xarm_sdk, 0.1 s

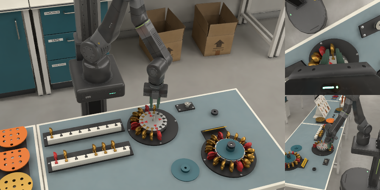R 388 220 51, -1 1 -100, 36 93 0, 21. Base. Camera 1700 -256 1313, -72 23 -65, 27 96 3
arm.set_servo_cartesian([387.9, 220.5, 50.7, 179.9, -0.7, 159.1])
arm.set_gripper_position(159)
base.move(0.0, 0.0, 0.0)

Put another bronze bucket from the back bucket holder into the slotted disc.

arm.set_servo_cartesian([403.7, 197.5, 79.5, 179.9, -0.7, 160.1])
